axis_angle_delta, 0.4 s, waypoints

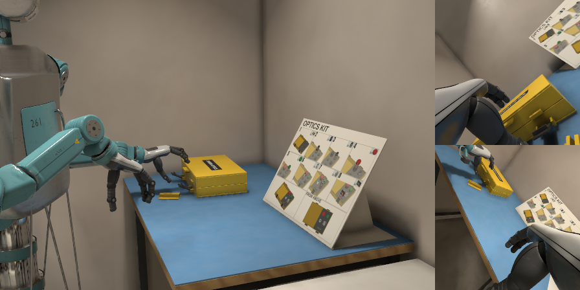R 379 -96 124, 4 -2 -100, 70 71 1, 78, tips 15 0 124, 21 93 126, 4 93 125. L 413 382 84, 55 34 -76, -65 -41 -64, 78, tips 15 0 125, 21 -93 126, 4 -93 126. Base. Camera 708 -1186 480, -9 98 -19, 100 9 -3

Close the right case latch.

right position: 0.0 0.0 0.0; gripper: 7.8; thumb: 0.0 0.0 0.0; index: 0.0 0.0 0.0; middle: 0.0 0.0 0.0
left position: 2.2 -1.3 -2.1; rotation: -0.07 0.27 -0.96 0.5; gripper: 7.8; thumb: 0.0 0.0 0.0; index: 0.0 0.0 0.0; middle: 0.0 0.0 0.0
base: 0.0 0.0 0.0
